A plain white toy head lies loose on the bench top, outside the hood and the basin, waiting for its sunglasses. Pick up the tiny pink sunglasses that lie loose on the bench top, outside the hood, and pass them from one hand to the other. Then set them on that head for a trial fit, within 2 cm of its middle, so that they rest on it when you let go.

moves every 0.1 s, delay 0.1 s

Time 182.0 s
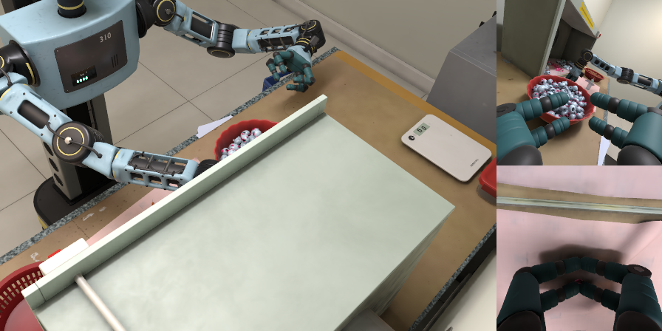C549 R504766413509599492433500426000t519496611i519508611m481507610r481493610e426714441 L545721511459507409416459534024t519520609i519480609m481480609r481520609e501746588

R498488500
R498487500
R498486500
R498488500
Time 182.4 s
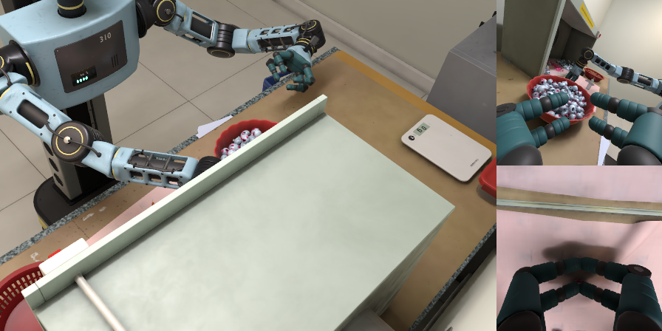C549 R504763413509599492433500426000t519496611i519508611m481507610r481494610e426713440 L545721511459507409416459534024t519520609i519480609m481480609r481520609e501746588

R498491500t500501498i500496498m500498499r500503498
Rt500500498i500497498
hold
R498499501m500497498
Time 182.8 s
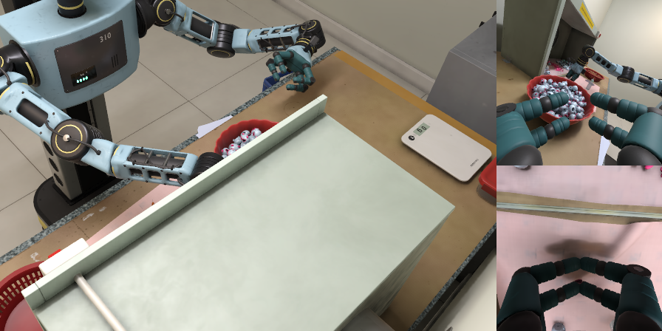C549 R504760413509599492433500426000t519495610i519507611m481507610r481494610e426712440 L545721511459507409416459534024t519520609i519480609m481480609r481520609e501746588

Ri500497498
hold
R498498501501500499500i500497498
R498492502505500495500
R498483503510500491500e486500483
R498477504514500487500e482502478
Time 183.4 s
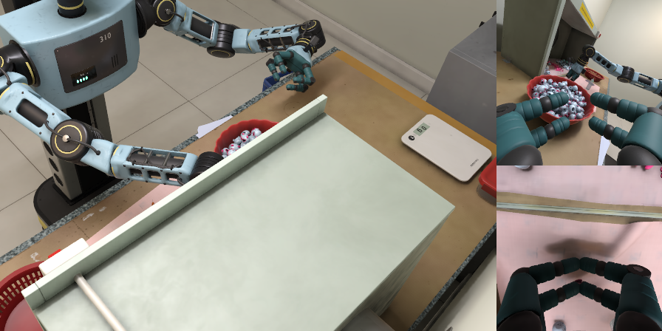C549 R504760413510599493433501426000t519494610i519507610m481507610r481494610e425712439 L545721511459507409416459534024t519520609i519480609m481480609r481520609e501746588

R497473504516500485500t500501499
R498472505517500484500i500498498
R498471506517500484500
R498472507517500484500
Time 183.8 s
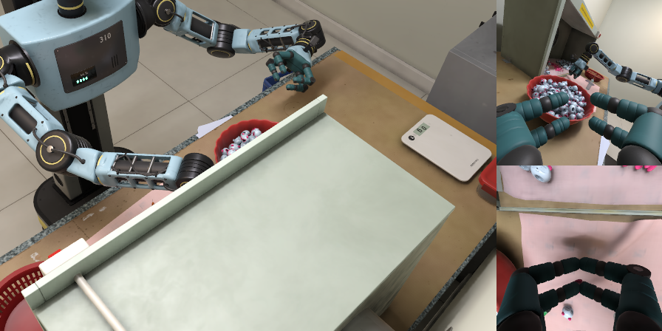C549 R504752415523597508435522428000t519494610i519507610m481507610r481494610e419714432 L545721511459507409416459534024t519520609i519480609m481480609r481520609e501746588

R497472508516500484500
R497472508516500484500t500501499
R496472508516500484500
R496473509517499484500
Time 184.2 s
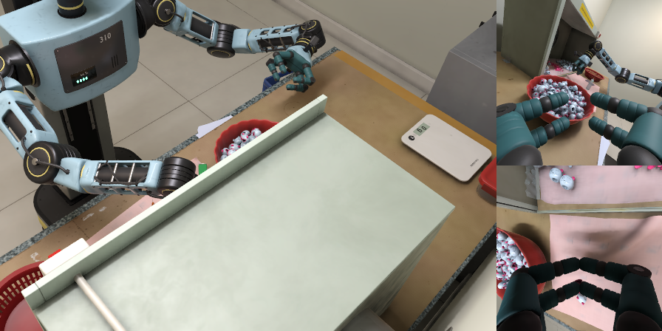C549 R504743418539589524440545434000t519494610i519507609m481507610r481494610e413717428 L545721511459507409416459534024t519520609i519480609m481480609r481520609e501746588

R496473510517499484500
R496474511517499484500
R496474511517500484500 L497498498
R495474512516500484500 L488493485497503498500
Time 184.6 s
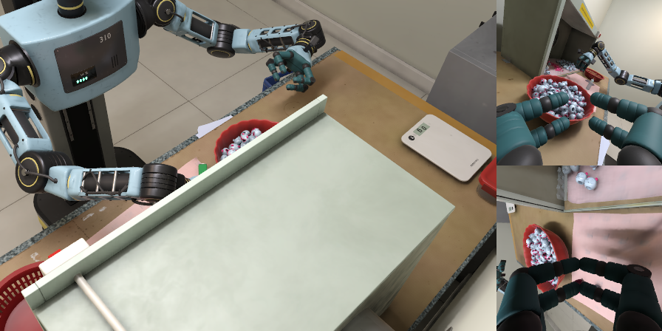C549 R504735421552575540450565443000t519494609i519507609m481507610r481494610e409722426 L545721511459507409416459534024t519520609i519480609m481480609r481520609e501746588

R495475513516500484500t500500499 L477488470494506496500
R494476514516500484500 L467483457492509494500
R494477515517499484500 L463481451491510494500
R494477516517499484500t500501499i500499499 L460481450491511493500
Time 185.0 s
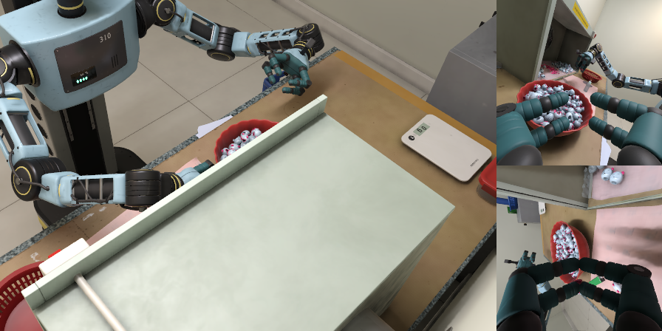C549 R503727425564558551462581456000t519493609i519507609m481507610r481494610e405728426 L540718504455504411416463540024t519520609i519480609m481480609r481520609e502747584

R493478518517499484500 L460481451490511493500
R493479519517500484500 L458482451490510493500
R492480520517500484500 L458483451490510494500
R492481521517499484500i500498499 L457483452490510494500
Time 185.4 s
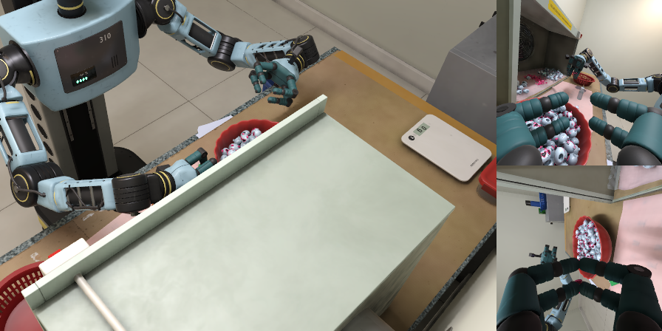C549 R501719430571537560476593471000t519493609i519507609m481507610r481494610e402736428 L528713488445500416419473553024t519520609i519480609m481480609r481520609e504749574

R492482522516499484500 L456484452490510494500
R492484523516499484500 L455485453490510493500
R492485523516499484500 L454487454491510493500
R491487524517499484500 L453488455491510493500
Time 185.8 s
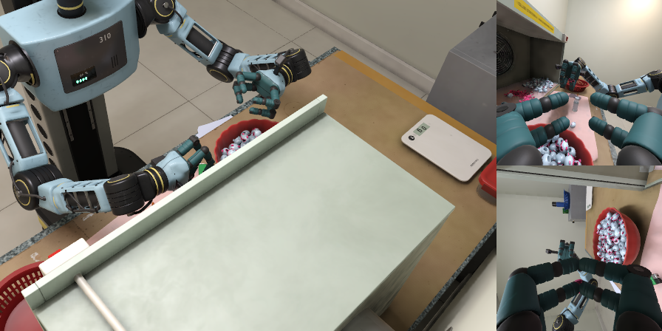C549 R499713437575514565492599488000t519493609i519507609m481507610r481494610e400744433 L516708473436496423425485564024t519520609i519480609m481480609r481520609e505750562

R491488524516500484500 L454490458491510494500
R491490523515500485500 L459492464492509495500
R492491520513500487500 L467494473494507496500
R494494514509500491500 L479497484496504497500
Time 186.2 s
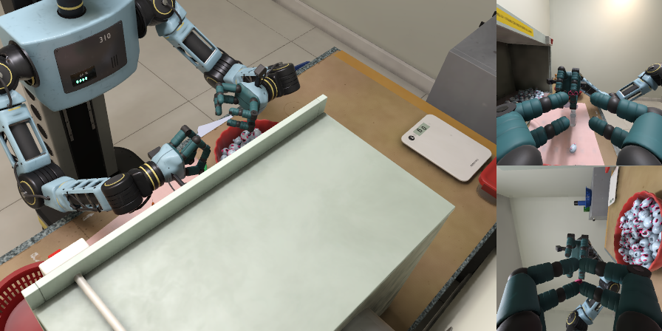C549 R497709444575490565508600506000t519493609i519507609m481507610r481494610e398753441 L502705459427494431432496573024t519520609i519480609m481480609r481520609e503749550

L488498492
hold
R499499501501499499500
R499500501
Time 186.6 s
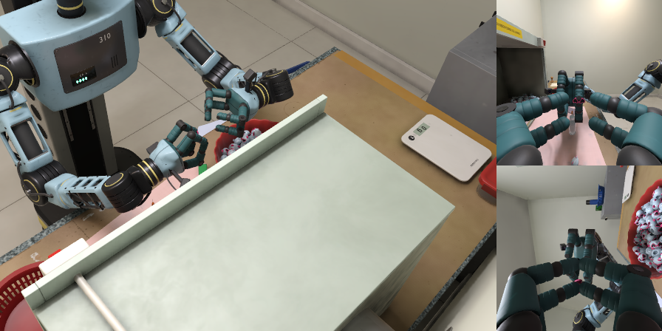C549 R495707447574479564515598513000t519493609i519507609m481507610r481494610e397757446 L497704455425493434434500575024t519520609i519480609m481480609r481520609e503748546

hold
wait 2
L500499501
R500500501
L500500501
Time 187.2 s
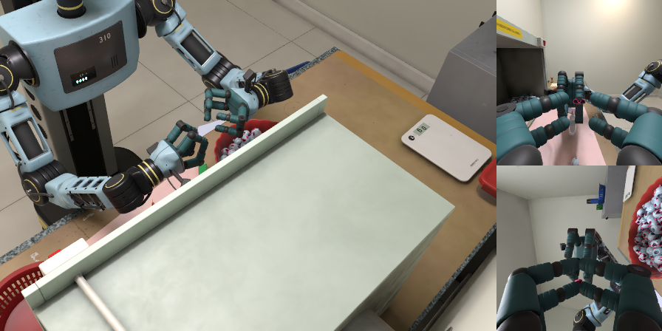C549 R495707447574479564516598514000t519493609i519507609m481507610r481494610e398757446 L497704455425493434434500575024t519520609i519480609m481480609r481520609e503748545

hold
hold
hold
L492498494
L485498488
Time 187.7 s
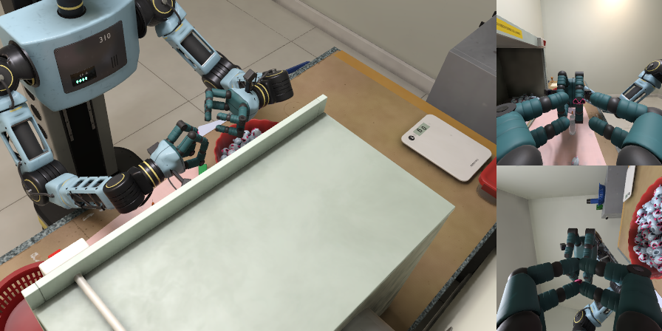C549 R495707447574479564516598514000t519493609i519507609m481507610r481494610e398757446 L497704455425493434434500575024t519520609i519480609m481480609r481520609e503748546

L479497483
L477498482
L480497486
L485498489
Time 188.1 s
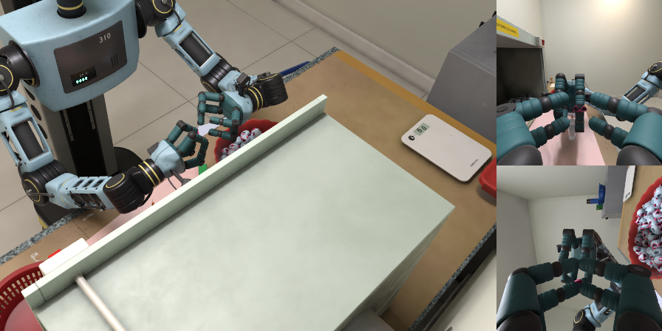C549 R495707447574479564516598514000t519493609i519507609m481507610r481494610e398757446 L492704451425493434434500575024t519520609i519480609m481480609r481520609e501748543

L491499494
hold
hold
hold
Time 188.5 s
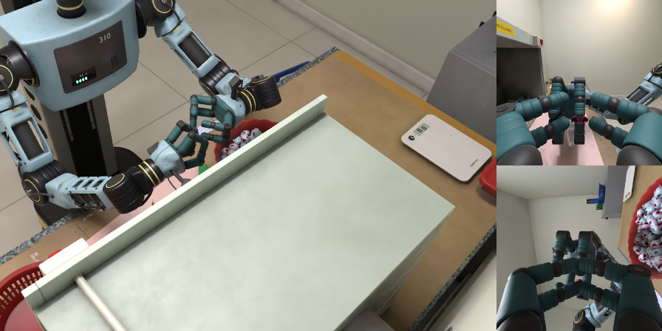C549 R495707447574479564516598514000t519493609i519507609m481507610r481494610e398757446 L489703448425493434434500575024t519520609i519480609m481480609r481520609e501748541

hold
Rt500502500m500498498 Lt500495500i500505500m500505500r500495500
hold
Rt500502499 Li500505500m500505500r500495500
Lt500499501i500501500m500501500r500499500
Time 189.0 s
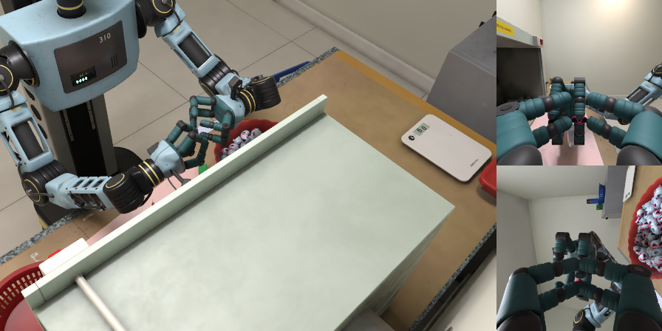C549 R495707447574479564516598514000t519494609i519507609m481507610r481494610e398757446 L489703448425493434434500575016t519516609i519484609m481484609r481517609e500748541

Rt500501499 Lt500500499i500501498m500502498r500498498
Lt500498499i500502498m500503498r500497498
Lr500497499
Li500502500m500502500
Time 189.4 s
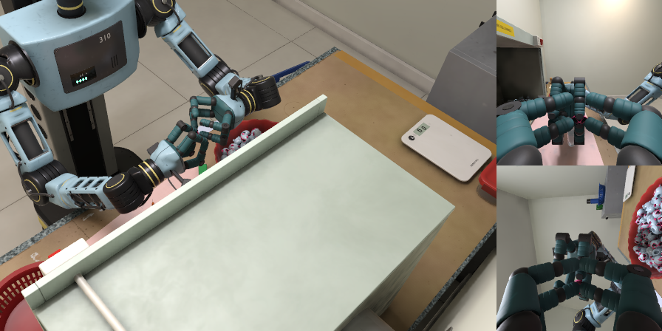C549 R495707447574479564516598514000t519494609i519507609m481507609r481494610e398757446 L489703448425493434434500575013t519515608i519486608m481486608r481515608e500748541

hold
hold
hold
hold
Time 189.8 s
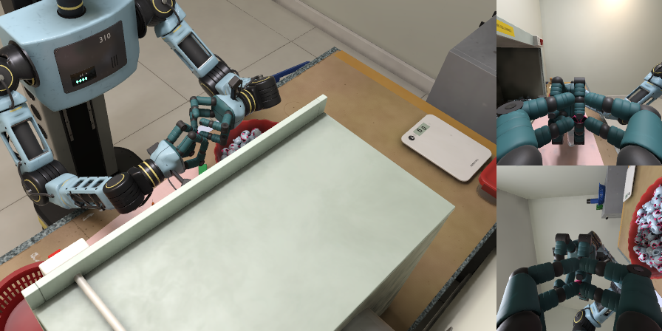C549 R495707447574479564516598514000t519494609i519507609m481507609r481494610e398757446 L489703448425493434434500575010t519513608i519487608m481486608r481515609e501748541

hold
Rr500502498
Ri500499499
hold
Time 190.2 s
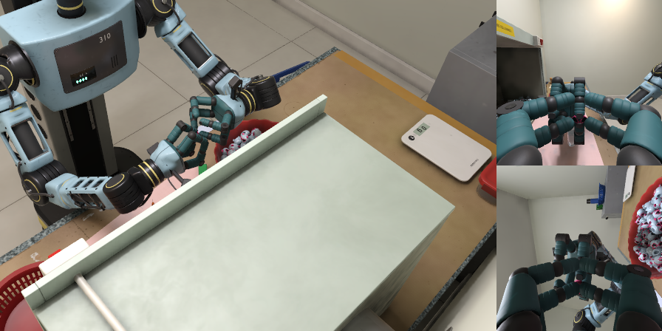C549 R495707447574479564516598514000t519494609i519507609m481507609r481494610e398757446 L489703448425493434434500575010t519513608i519487608m481486609r481515609e501748541

Rt500500499
hold
hold
hold
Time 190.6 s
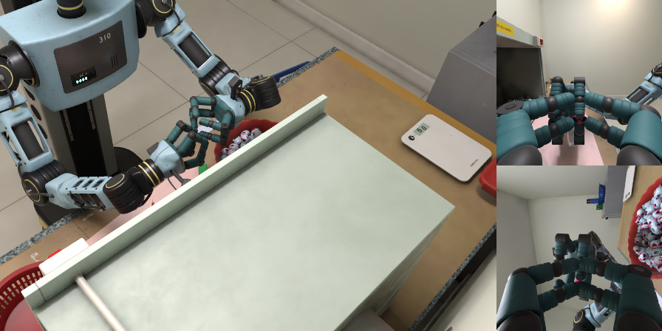C549 R495707447574479564516598514000t519493609i519507609m481507609r481494610e398757446 L489703448425493434434500575010t519513608i519487608m481486609r481515609e501748541

Rt500501500
Ri500498499
hold
hold
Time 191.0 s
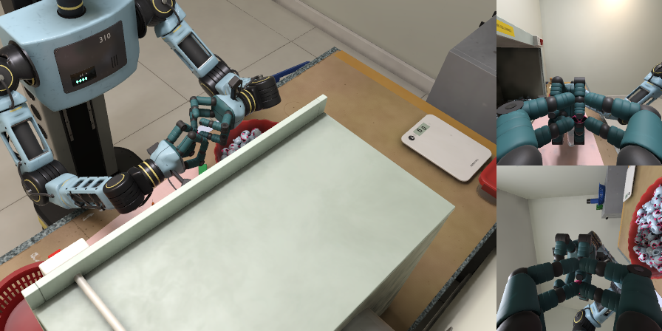C549 R495707447574479564516598514000t519493609i519507609m481507609r481494610e398757446 L489703448425493434434500575010t519513608i519487608m481486609r481515609e501748541

Rt500502499
hold
hold
Rt500501499
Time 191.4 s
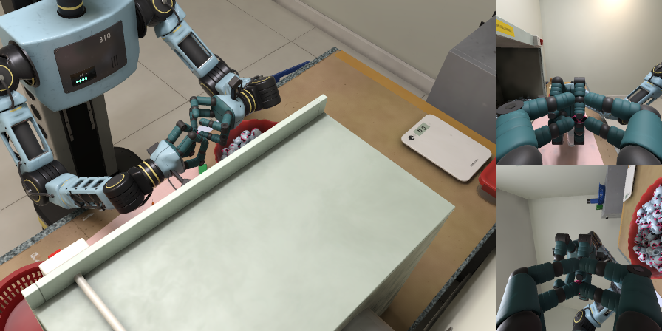C549 R495707447574479564516598514000t519494609i519507609m481507609r481494610e398757446 L489703448425493434434500575010t519513608i519487608m481486609r481515609e501748541

hold
hold
hold
hold
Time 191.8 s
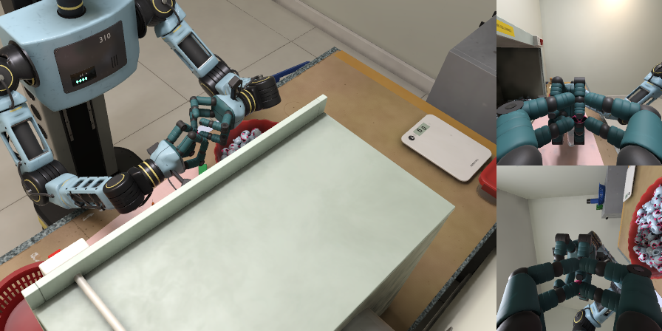C549 R495707447574479564516598514000t519494609i519507609m481507609r481494610e398757446 L489703448425493434434500575010t519513608i519487608m481486609r481515609e501748541

hold
hold
hold
hold
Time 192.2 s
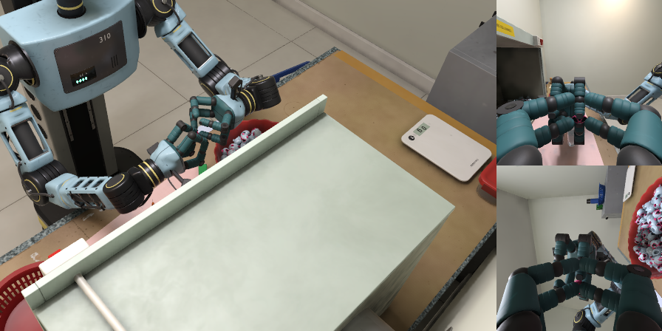C549 R495707447574479564516598514000t519494609i519507609m481507609r481494610e398757446 L489703448425493434434500575010t519513608i519487608m481486609r481515609e501748541

hold
hold
hold
hold
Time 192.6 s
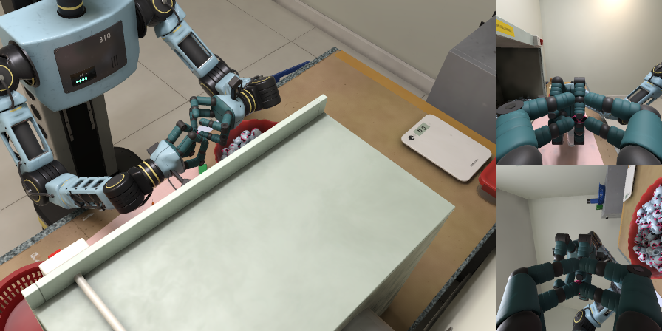C549 R495707447574479564516598514000t519494609i519507609m481507609r481494610e398757446 L489703448425493434434500575010t519513608i519487608m481486609r481515609e501748541

Ri500499499
hold
hold
hold
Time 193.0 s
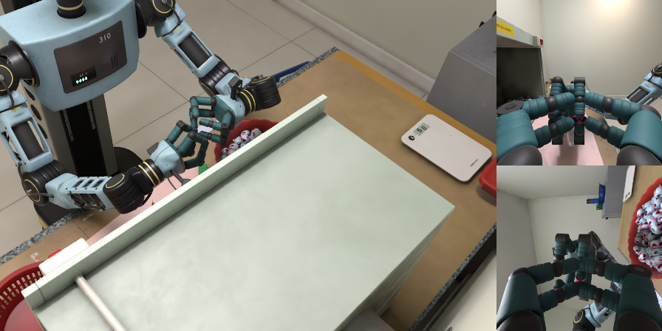C549 R495707447574479564516598514000t519494609i519507609m481507609r481494610e398757446 L489703448425493434434500575010t519513608i519487608m481486609r481515609e501748541

hold
hold
hold
hold
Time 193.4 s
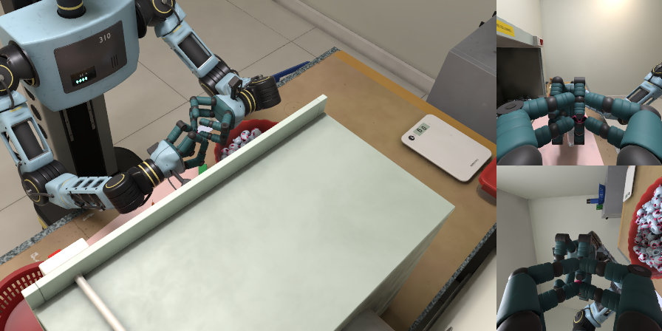C549 R495707447574479564516598514000t519494609i519507609m481507609r481494610e398757446 L489703448425493434434500575010t519513608i519487608m481486609r481515609e501748541

hold
hold
hold
hold
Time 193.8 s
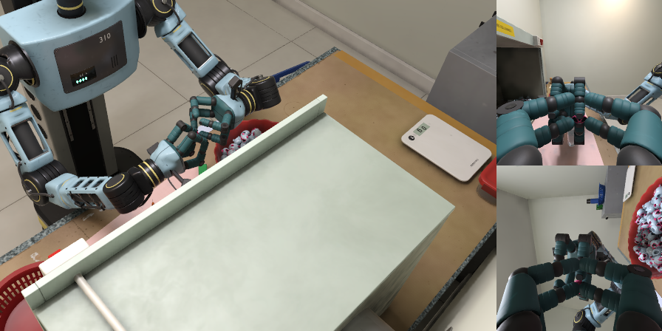C549 R495707447574479564516598514000t519494609i519507609m481507609r481494610e398757446 L489703448425493434434500575010t519513608i519487608m481486609r481515609e501748541

Rt500499500i500500499m500499499r500501499
Rt500495500i500504500m500504500r500496499
Rt500490500i500509500m500509500r500491499
Rt500490500i500510500m500510500r500490500
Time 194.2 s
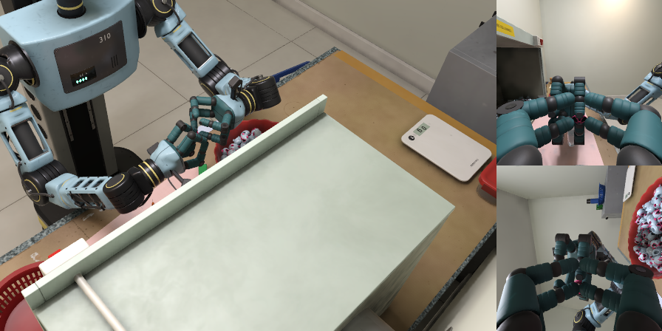C549 R495707447574479564516598514000t519492609i519508609m481507609r481493609e398757446 L489703448425493434434500575010t519513608i519487608m481486609r481515609e500748541

Rm500507500
Rt500498500i500503500
Rm500501500r500499500
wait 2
R495500498t500501500i500499500m500499500
R491501494
